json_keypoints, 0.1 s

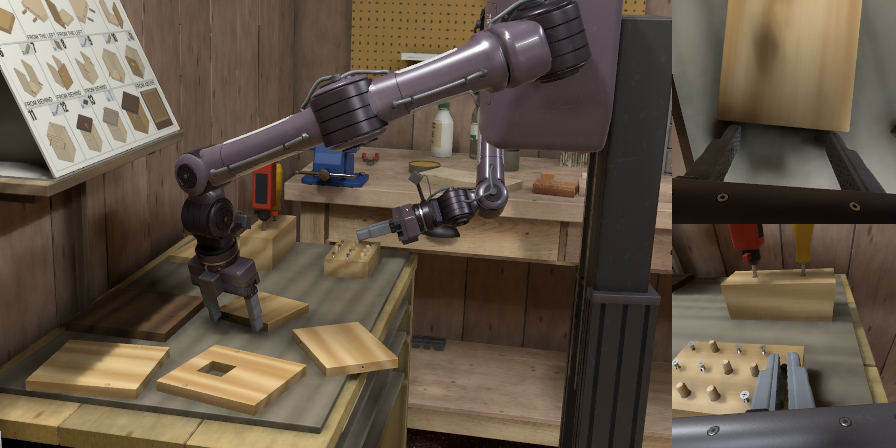R 342 -348 68, 95 3 -31, 4 -100 0, 6. L 544 85 30, -16 -29 -94, -88 47 1, 80. Base. Camera 293 1545 595, 5 -96 -26, -100 -6 2
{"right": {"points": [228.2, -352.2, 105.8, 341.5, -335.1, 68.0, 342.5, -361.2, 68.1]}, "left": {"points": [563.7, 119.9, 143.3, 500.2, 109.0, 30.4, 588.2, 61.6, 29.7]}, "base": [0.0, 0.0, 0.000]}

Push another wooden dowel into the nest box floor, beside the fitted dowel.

{"right": {"points": [228.4, -352.4, 112.9, 341.9, -338.4, 75.1, 342.6, -358.5, 75.2]}, "left": {"points": [563.8, 120.1, 143.2, 500.3, 109.1, 30.3, 588.4, 61.7, 29.7]}}
